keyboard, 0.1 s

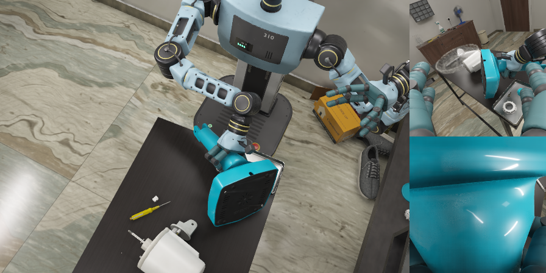R 104 1053 437, -28 65 -71, -84 -52 -15, 19, tips 19 -20 112, 19 15 112, -19 9 107, -19 -9 106. L 407 823 518, -87 17 -45, -38 35 86, 112, tips 19 66 131, 19 -66 131, -19 -66 131, -19 66 131. Camera 1157, 4 88 47, 100 -5 0

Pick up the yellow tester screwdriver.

R> f3 s4 k2 l1 x15 thumb 0 0 1 index 0 0 1 middle 0 0 -1 ring 0 0 -1
